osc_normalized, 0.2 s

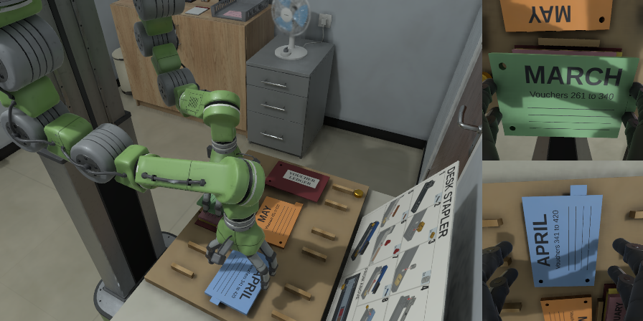R 514 -160 946, 0 0 -100, -100 0 0, 114, tips 18 -65 146, 18 65 147, -18 64 147, -18 -65 146. L 373 20 949, 0 0 -100, 2 -100 0, 126, tips 18 80 143, 18 -79 143, -18 -80 143, -18 80 143. Base. Camera 744 -540 1619, -39 66 -64, 87 49 -3

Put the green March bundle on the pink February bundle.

[-0.002, 0.000, 0.001, 0.000, 0.000, 0.000, -0.81, 0.000, 0.000, 0.000, 0.000, 0.000, 0.000, 0.000, 0.000, 0.000, 0.000, 0.000, 0.000, 0.003, -0.008, -0.015, 0.000, 0.000, 0.000, -1.00, 0.000, 0.000, 0.000, 0.000, 0.000, 0.000, 0.000, 0.000, 0.000, 0.000, 0.000, 0.000, 0.000, 0.000, 0.000]
